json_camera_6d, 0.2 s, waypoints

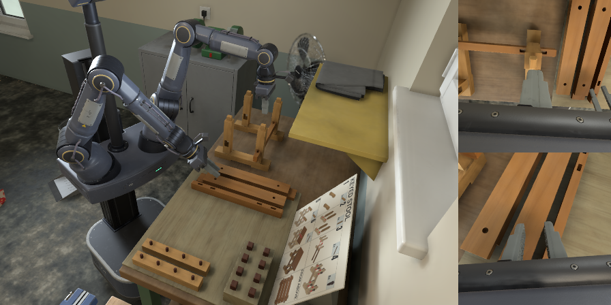R -50 75 1229, 67 59 44, 5 56 -83, 26. L 143 -167 1241, 4 81 59, -38 56 -74, 0. Base. Camera 928, 5 -78 -62
{"right": {"position": [-0.050, 0.075, 1.229], "rotation": [0.736, -0.582, -0.345, 0.051, 0.555, -0.830], "gripper": 0.026}, "left": {"position": [0.143, -0.167, 1.241], "rotation": [0.924, 0.198, -0.327, -0.380, 0.558, -0.737], "gripper": 0.000}, "base": [0.000, 0.000, 0.000]}

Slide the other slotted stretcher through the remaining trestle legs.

{"right": {"position": [-0.057, 0.092, 1.227], "rotation": [0.732, -0.504, -0.459, -0.117, 0.571, -0.812], "gripper": 0.026}, "left": {"position": [0.143, -0.167, 1.241], "rotation": [0.924, 0.197, -0.328, -0.381, 0.559, -0.737], "gripper": 0.000}, "base": [0.000, 0.000, 0.000]}
